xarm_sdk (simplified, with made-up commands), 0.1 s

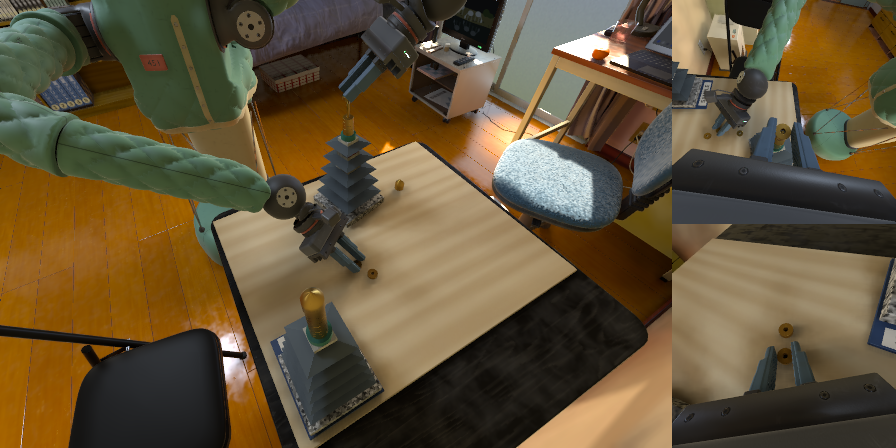R 793 400 766, 42 61 -67, 82 -57 0, 21. L 596 428 1045, 6 -74 -67, -100 -9 0, 21. Camera 1132 310 1319, -63 9 -77, 19 98 -4
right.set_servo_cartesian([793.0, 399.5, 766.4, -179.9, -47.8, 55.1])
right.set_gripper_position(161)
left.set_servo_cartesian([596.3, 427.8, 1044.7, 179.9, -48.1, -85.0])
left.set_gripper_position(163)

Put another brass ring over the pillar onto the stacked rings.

right.set_servo_cartesian([791.9, 398.7, 769.7, -180.1, -47.8, 55.2])
right.set_gripper_position(115)
left.set_servo_cartesian([596.4, 427.9, 1038.9, 179.9, -48.2, -84.9])
left.set_gripper_position(115)
